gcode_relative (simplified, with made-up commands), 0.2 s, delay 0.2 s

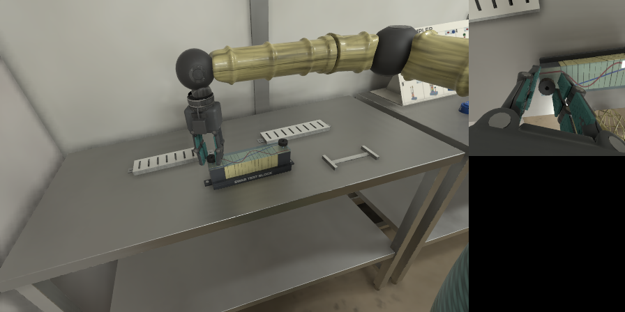R 637 308 94, 0 1 -100, -42 -91 0, 34. Base. Camera 95 359 457, 80 -17 -57, -27 -96 -10

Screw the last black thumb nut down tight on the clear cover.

G91 G1 X0.1 Y1.1 Z-0.4 A0.0 B0.1 C21.5 S33.6
